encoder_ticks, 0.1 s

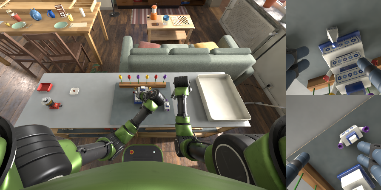R joints 0 4 109 -19 -77 -153, 539 -260 991, 0 0 -100, -87 50 0, 76, tips 0 -47 146, 12 46 146, -12 46 147. L joints -45 8 100 -51 -106 -83, 473 -16 985, 24 1 -97, 43 90 12, 77, tips 0 47 145, 12 -46 146, -12 -46 147. Torso joints 745. Base. Head 0 60. Camera 99 -1 1734, 49 0 -87, 0 -100 0
2053,2097,3285,1832,1169,312,76,0,-47,146,12,46,146,-12,46,147,1541,2144,3184,1473,837,1103,77,0,47,145,12,-46,146,-12,-46,147,745,0,0,2048,2046,2734

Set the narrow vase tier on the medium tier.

2053,2097,3284,1832,1169,312,76,0,-48,146,12,46,146,-12,46,147,1522,2145,3106,1485,792,1291,77,0,48,145,12,-46,146,-12,-47,147,745,0,0,2048,2046,2734
